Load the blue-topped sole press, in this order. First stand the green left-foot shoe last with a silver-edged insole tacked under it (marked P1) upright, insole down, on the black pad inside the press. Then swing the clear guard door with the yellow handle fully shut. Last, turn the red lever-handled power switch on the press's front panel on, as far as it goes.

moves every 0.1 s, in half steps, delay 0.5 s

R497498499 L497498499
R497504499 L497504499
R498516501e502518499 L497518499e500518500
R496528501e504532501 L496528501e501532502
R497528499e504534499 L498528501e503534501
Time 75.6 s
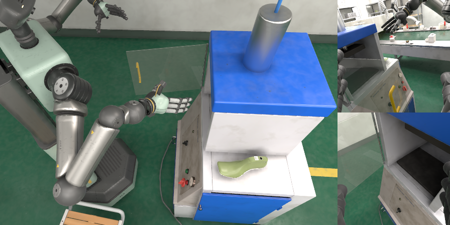C557 R502688397554551567578501437126t500425645i523574647m500574647r477574647e418691306 L427679506551508415416527452126t500576645i523426647m500426647r477426647e326712552

R497518499e502520499 L498518501e502520499
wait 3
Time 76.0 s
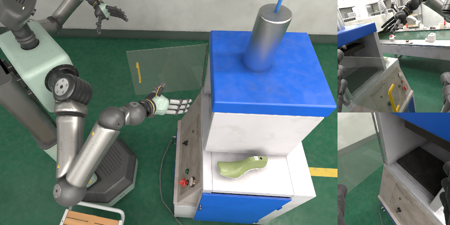C557 R502691397554551567578501437126t500425645i523574647m500574647r477574647e418693306 L427682505551508415416526452126t500576645i523426647m500426647r477426647e326714552

hold
R498498501
R504500492501504502500t500503500i500497500m500497500r500497500
R515504481499510504500t500507500i500493500m500493500r500493500
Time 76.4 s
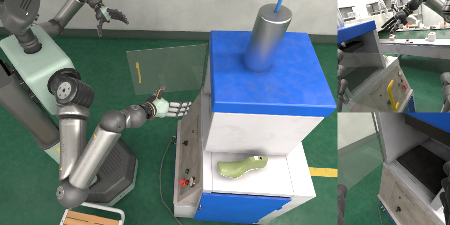C557 R502694397554551567578501437126t500425645i523574647m500574647r477574647e418698306 L427685506551508415416527452126t500576645i523426647m500426647r477426647e326719552

R528508464500516508500t500510500i500490500m500490500r500490500
R540512448499524511500t500511500i500490500m500490500r500490500
R550518438500530513500t500509499i500490499m500490499r500490499e510486497
R555522435500532513500t500507500i500489500m500489500r500489500e516488499
R560524431500532513500t500506500i500489500m500489500r500489500e516484499
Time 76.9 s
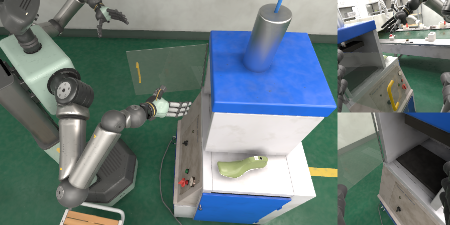C557 R502694397554551567578501437126t500425645i523574647m500574647r477574647e418697306 L427685506551508415416526452126t500576645i523426647m500426647r477426647e326719552

R566526429497534511500t500506500i500489500m500489500r500489500e520478498
R565530434497532509500t500507500i500490500m500490500r500490500e520480498
R566534437496530508500t500508500i500496500m500496500r500496500e525486500
R570538442493526504500t500509499i500496500m500496500r500496500e532484502
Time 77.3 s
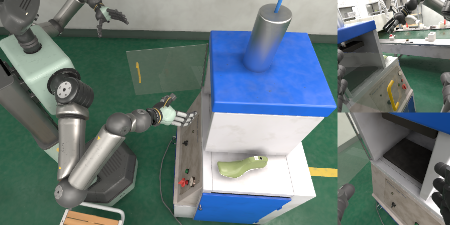C557 R511697386560556557565507424106t500437645i523560647m500560647r477560647e419694305 L427685506551508415416527452126t500576645i523426647m500426647r477426647e326719552

R572542448492522500500i500500499m500500499r500500499e530486503
R572548455488516495500t500505500i500494500m500494500r500494500e532492507
R573554465481510493500t500499500i500499500m500499500r500499500e533488506
R566554475482506491500t500501500e523456499
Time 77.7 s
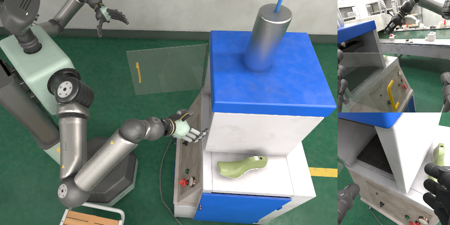C557 R526704371567562541545511411086t500444646i523548647m500548647r477548647e423691305 L427685506551508415416526452126t500576645i523426647m500426647r477426647e326719552

R552546486487504492500t500503500i500499500m500499500r500499500e520426498
R541540491489502493500t500515499i500493500m500493500r500493500e523422501
R539538496491500492500t500501500i500501500m500501500r500501500e530430509 Le500498500
R548550493496502489500t500500499e543440516
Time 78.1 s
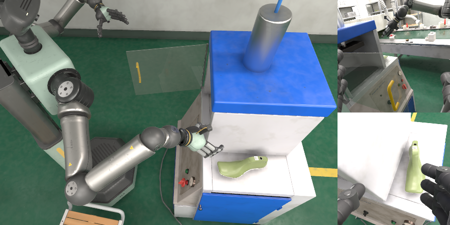C557 R540712360571565528531507405076t500451645i523545646m500545646r477545646e430688306 L427685506551508415416526452126t500576645i523426647m500426647r477426647e326719552

R561568494500502487500t500496500e558468524
R566568496508504485500e563494526
R558566499515504487500e556518524
R540548500515504489500
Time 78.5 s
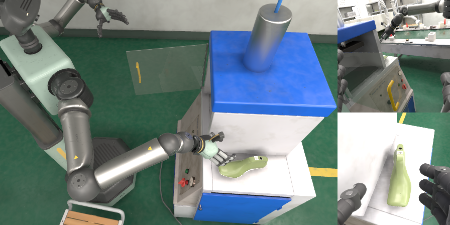C557 R555725355575564517527494404070t500454645i523542647m500542647r477542647e435676306 L427685505551508415416526452126t500576645i523426647m500426647r477426647e326718552

R524530503514502491500
R508512504
R501500502503500497500
hold
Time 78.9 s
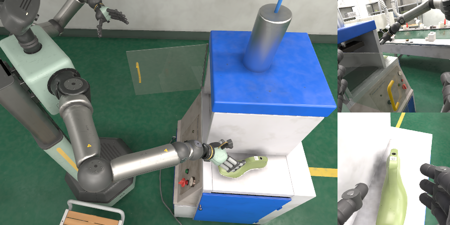C557 R566736353579559515525491404071t500455645i523543647m500543647r477543647e447668311 L427685506551508415416527452126t500576645i523426647m500426647r477426647e326719552

hold
hold
R498498501
R496496501
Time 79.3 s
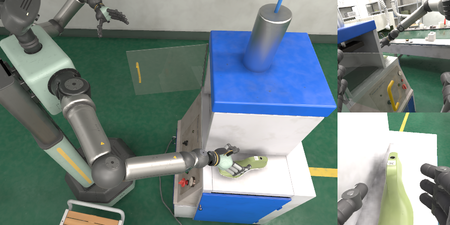C557 R575746353583552519522500402072t500454645i523544647m500544647r477544647e453671314 L427685505551508415416527452126t500576645i523426647m500426647r477426647e326719552

hold
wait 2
R510510505499500498500
R524526509501502496500
R537542511503502495500
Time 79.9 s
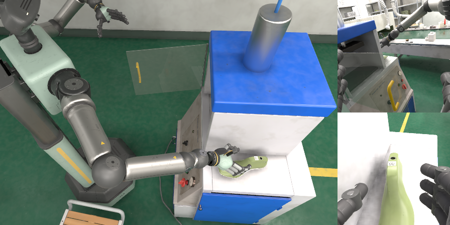C557 R575746353584551519522500402072t500454645i523544647m500544647r477544647e453671314 L427685505551508415416526452126t500576645i523426647m500426647r477426647e326719552

R543552512502500493500
R540552513500500494500
R535550512501500496500
R528544510501502496500
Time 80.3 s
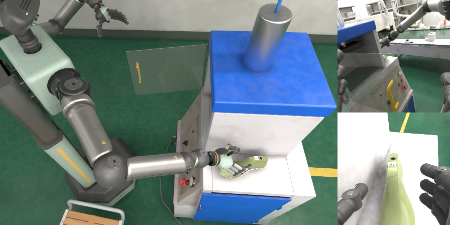C557 R577748354584550519522500402072t500454645i523544647m500544647r477544647e454671315 L427685505551508415416527452126t500576645i523426647m500426647r477426647e326719552

R521542508
R514534506
R508526504499500498500
R503512501
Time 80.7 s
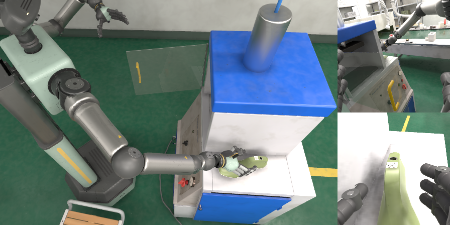C557 R586759356586547519522500402072t500454645i523544647m500544647r477544647e466676323 L427685506551508415416526452126t500576645i523426647m500426647r477426647e326719552

hold
hold
R496498501
Rt500502500i500498500m500498500r500498500
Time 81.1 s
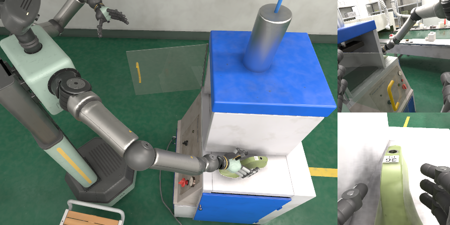C557 R591768358587546519521500402072t500454645i523544647m500544647r477544647e474682331 L427685506551508415416526452126t500576645i523426647m500426647r477426647e326719552

Rt500505500i500495500m500495500r500495500
R498496501
Rt500505500i500495500m500495500r500495500
Rt500505500i500495500m500495500r500495500
Rt500505500i500495500m500495500r500495500
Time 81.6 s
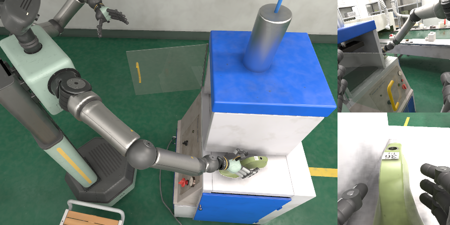C557 R591769358587545519521500402072t500454645i523544647m500544647r477544647e475683333 L427685505551508415416527452126t500576645i523426647m500426647r477426647e326719552

Rt500505500i500495500m500495500r500495500
Rt500505500i500495500m500495500r500495500
Rt500505500i500495500m500495500r500495500
Rt500505500i500495500m500495500r500500499
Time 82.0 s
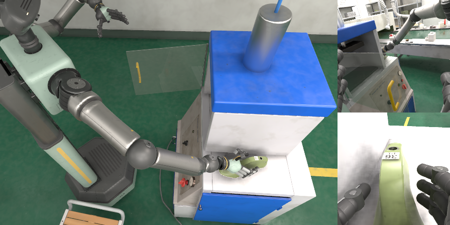C557 R592769358587545519521500402062t500459645i523539647m500539647r477539647e475683333 L427685506551508415416526452126t500576645i523426647m500426647r477426647e326719552

Rt500505500i500495500m500495500r500501500
Rt500505500i500495500m500495500r500501500
Rt500505500i500495500m500495500
Rt500505500i500495500m500500499
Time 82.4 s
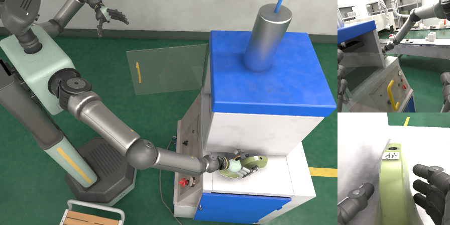C557 R592769358587545519521500402051t500464645i523533647m500533647r477534647e475683333 L427685505551508415416526452126t500576645i523426647m500426647r477426647e326719552

Rt500505500i500495500m500500499
Rt500501500i500495500
Rt500501500i500499500m500499500
Rt500512496i500494498m500493499r500493499
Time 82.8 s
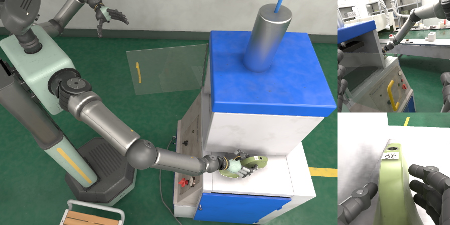C557 R592769358587545519521500402042t500469645i523528647m500529647r477535647e475683333 L427685505551508415416527452126t500576645i523426647m500426647r477426647e326719552

Rt500524491i500488496m500487497r500487497
Rt500532486i500483494m500482495r500482496
R496494499
R493480498i500483495m500482496
R490464495
R485448492
R474442491r500482496
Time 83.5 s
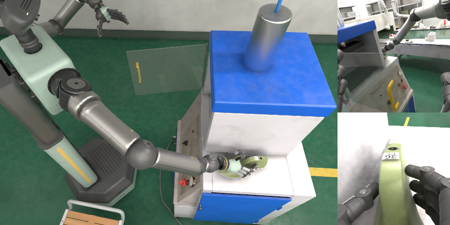C557 R592769358587545519521500402037t500474644i523523646m500529646r477533646e475683333 L427685506551508415416526452126t500576645i523426647m500426647r477426647e326719552

R474452489
R479464492
R488480495
hold
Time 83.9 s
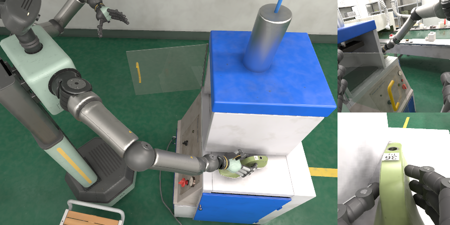C557 R591766357587545519521500402036t500475644i523523646m500528646r477533646e473682331 L428685505551508415416526452126t500576645i523426647m500426647r477426647e326719552

hold
hold
R494494500
hold
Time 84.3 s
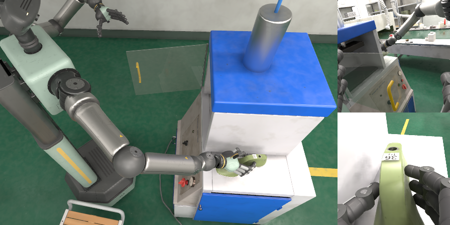C557 R586757356587545519521500402036t500474644i523523646m500528646r477533646e467677324 L427685505551508415416527452126t500576645i523426647m500426647r477426647e325719552

R484494501501500502500
R465494503501502504500
R440494502502504508500e466490473
R415492502501506510500e448484462
